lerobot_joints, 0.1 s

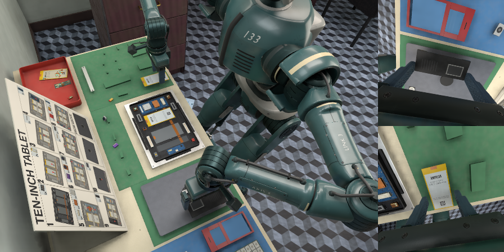R joints 83 59 -98 138 -102 83 -100, 293 -194 881, -1 0 -100, 0 -100 0, 58. L joints 95 76 -101 124 88 -84 -41, 359 314 916, 0 0 -100, 100 1 0, 109. Torso joints 375. Base. Camera 557 536 1693, -28 -48 -83, -90 43 5
{"right_j1.pos": 83.4, "right_j2.pos": 59.0, "right_j3.pos": -98.1, "right_j4.pos": 138.3, "right_j5.pos": -102.1, "right_j6.pos": 83.5, "right_j7.pos": -99.6, "right_grip.pos": 53, "left_j1.pos": 94.7, "left_j2.pos": 75.8, "left_j3.pos": -100.5, "left_j4.pos": 124.1, "left_j5.pos": 87.7, "left_j6.pos": -84.1, "left_j7.pos": -41.4, "left_grip.pos": 99, "t1.pos": 375.2, "forward.pos": 0.0, "left.pos": 0.0, "turn_left.pos": 0.0}

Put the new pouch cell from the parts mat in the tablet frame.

{"right_j1.pos": 82.6, "right_j2.pos": 59.0, "right_j3.pos": -98.6, "right_j4.pos": 138.0, "right_j5.pos": -103.4, "right_j6.pos": 82.9, "right_j7.pos": -99.6, "right_grip.pos": 53, "left_j1.pos": 94.7, "left_j2.pos": 75.8, "left_j3.pos": -100.5, "left_j4.pos": 124.1, "left_j5.pos": 87.7, "left_j6.pos": -84.1, "left_j7.pos": -41.4, "left_grip.pos": 91, "t1.pos": 375.2, "forward.pos": 0.1, "left.pos": 0.1, "turn_left.pos": 0.0}
